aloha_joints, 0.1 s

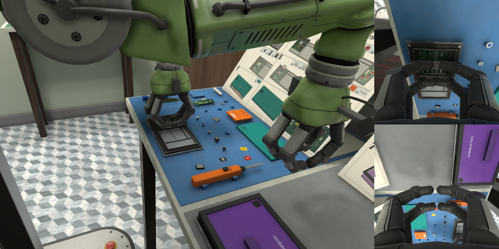R joints 10 -23 65 58 136 125 -54, 454 -265 86, 0 0 -100, -100 0 0, 4, tips 18 -12 129, 18 8 128, -18 9 128, -18 -9 128. L joints -31 -25 33 88 147 114 -6, 335 21 11, 1 -10 -100, 100 0 1, 8, tips 18 11 130, 18 -12 130, -18 -5 129, -18 5 129. Torso joints 811. Base. Camera 147 -485 350, 36 77 -53, 92 -39 6
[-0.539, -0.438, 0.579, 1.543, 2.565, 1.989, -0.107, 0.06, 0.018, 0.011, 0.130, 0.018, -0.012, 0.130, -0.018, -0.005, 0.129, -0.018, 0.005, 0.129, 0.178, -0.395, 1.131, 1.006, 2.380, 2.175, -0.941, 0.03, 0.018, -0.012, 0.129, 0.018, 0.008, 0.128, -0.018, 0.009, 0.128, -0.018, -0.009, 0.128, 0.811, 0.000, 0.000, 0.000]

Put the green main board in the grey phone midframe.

[-0.531, -0.433, 0.559, 1.531, 2.590, 1.960, -0.101, 0.00, 0.018, -0.006, 0.118, 0.018, 0.015, 0.112, -0.018, 0.016, 0.112, -0.018, -0.016, 0.112, 0.178, -0.392, 1.133, 1.002, 2.378, 2.179, -0.943, 0.00, 0.018, 0.005, 0.118, 0.018, -0.015, 0.111, -0.018, -0.014, 0.111, -0.018, 0.014, 0.111, 0.811, 0.000, 0.000, 0.000]
